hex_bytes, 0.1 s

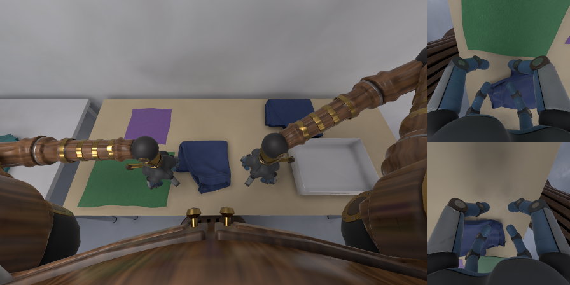R 191 764 241, -1 100 -1, -64 -1 -77, 63, tips 0 -41 179, 41 0 179, 0 41 179, -41 0 179. L -212 767 232, 0 100 0, -77 0 64, 64, tips 0 42 179, 42 0 179, 0 -41 179, -42 0 179. Base. Camera 1705, 0 88 47, 100 0 0

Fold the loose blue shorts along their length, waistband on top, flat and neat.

800800800800800800ADC8008008008008008008008008008008008008008008008008008008578008DA833900800840800733833733800826800800800
